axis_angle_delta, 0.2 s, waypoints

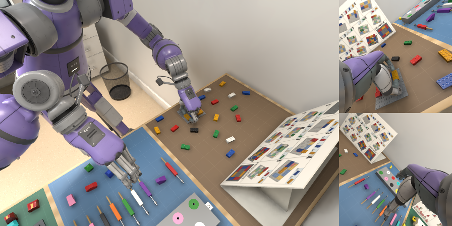R 418 -206 225, 0 0 -100, 100 0 0, 96, tips 15 -12 123, 21 106 124, 4 106 125, -13 107 122. L 418 167 3, -1 -3 -100, -92 39 0, 16, tips 16 -25 106, 18 -67 108, 7 -44 63, -10 -43 56. Base. Camera 658 -331 655, -37 55 -75, 85 52 -4

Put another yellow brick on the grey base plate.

right position: 0.0 0.0 0.0
left position: 0.0 0.0 0.4; rotation: 0.21 0.37 -0.91 0.6; gripper: 0.2; thumb: 0.1 -0.7 -0.2; index: 0.1 0.9 -0.4; middle: 0.0 0.1 0.0; ring: 0.0 0.1 0.1
base: 0.0 0.0 0.0
